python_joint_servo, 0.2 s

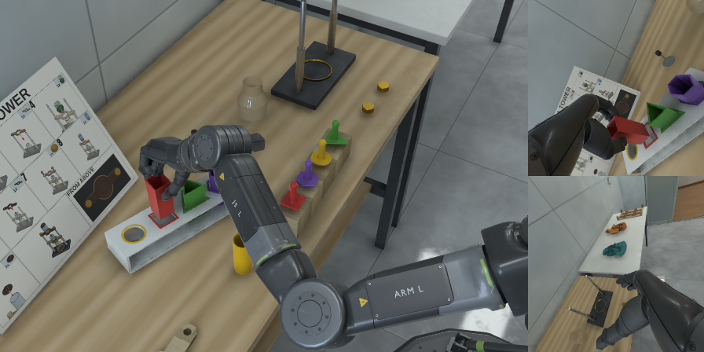R joints 11 134 29 136 -87 80 -9, 382 -303 1201, 76 16 -62, 3 -98 -22, 96, tips 15 -12 123, 21 106 124, 4 106 125, -13 107 122, -28 104 102. L joints 60 28 -46 79 28 -64 5, 681 216 897, 28 28 -92, -90 41 -15, 30, tips 15 -24 124, 23 -68 125, 6 -68 125, -10 -42 56, -22 -42 51. Torso joints 262. Base. Camera 100 854 1800, 34 -60 -72, -87 -50 1
right.servo_j([0.192, 2.345, 0.501, 2.377, -1.516, 1.398, -0.159])
right.gripper.move(0.096)
right.move_thumb(0.015, -0.012, 0.123)
right.move_index(0.021, 0.106, 0.124)
right.move_middle(0.004, 0.106, 0.125)
right.move_ring(-0.013, 0.107, 0.122)
right.move_little(-0.028, 0.104, 0.102)
left.servo_j([1.052, 0.494, -0.799, 1.378, 0.487, -1.118, 0.096])
left.gripper.move(0.030)
left.move_thumb(0.015, -0.024, 0.124)
left.move_index(0.023, -0.068, 0.125)
left.move_middle(0.006, -0.068, 0.125)
left.move_ring(-0.010, -0.042, 0.056)
left.move_little(-0.022, -0.042, 0.051)
torso.move(0.262)
base.move(0.000, 0.000, 0.000)

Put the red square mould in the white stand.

left.servo_j([1.045, 0.494, -0.802, 1.379, 0.477, -1.109, 0.098])
left.gripper.move(0.015)
left.move_thumb(0.015, -0.040, 0.120)
left.move_index(0.022, -0.061, 0.123)
left.move_middle(0.006, -0.061, 0.122)
left.move_little(-0.021, -0.042, 0.050)
